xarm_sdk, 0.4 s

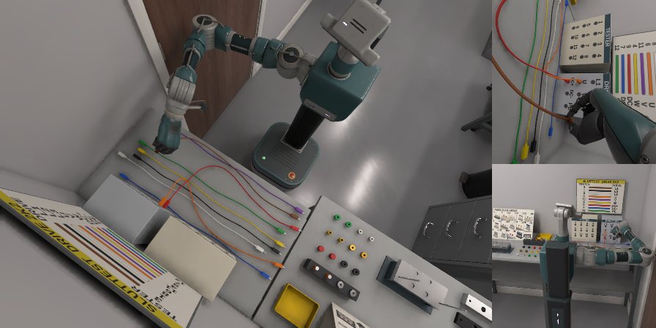R 575 -379 152, 51 -45 -73, 67 74 1, 0, tips 11 39 122, 23 56 124, 6 45 63, -10 43 56, -22 41 51. Base. Camera 704 -1 1003, -28 -11 -95, -55 84 6
arm.set_servo_cartesian([575.4, -379.1, 152.4, 179.4, 42.8, 137.6])
arm.set_gripper_position(0)
arm.move_thumb(10.8, 38.7, 122.1)
arm.move_index(23.0, 56.2, 124.4)
arm.move_middle(6.5, 44.9, 62.8)
arm.move_ring(-10.0, 43.1, 56.0)
arm.move_little(-22.1, 41.5, 51.1)
base.move(0.0, 0.0, 0.0)

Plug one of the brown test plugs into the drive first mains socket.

arm.set_servo_cartesian([628.8, -308.8, 186.4, 179.5, 42.7, 161.8])
arm.move_thumb(21.6, 61.5, 112.3)
arm.move_index(20.4, 33.9, 113.3)
arm.move_ring(-10.1, 43.3, 55.7)
arm.move_little(-21.8, 41.5, 51.2)
base.move(0.1, 0.0, 0.0)
